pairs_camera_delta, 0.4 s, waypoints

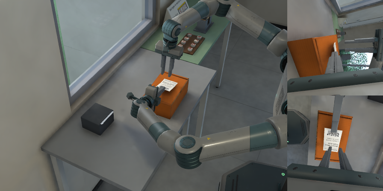R 116 -115 1757, -5 74 67, -89 -33 30, 28. L 92 -32 1726, 43 -36 83, 13 -89 -45, 0. Base. Camera 1236, 0 -75 -66

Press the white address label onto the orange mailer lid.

R: position x=+19 y=+42 z=+42 rotation rx=+0.0 ry=+0.4 rz=-0.5 | L: position x=-2 y=+12 z=+6 rotation rx=-0.1 ry=+0.0 rz=+0.0 grip=-1 | base forward=+0 left=+0 turn_left=+0.0
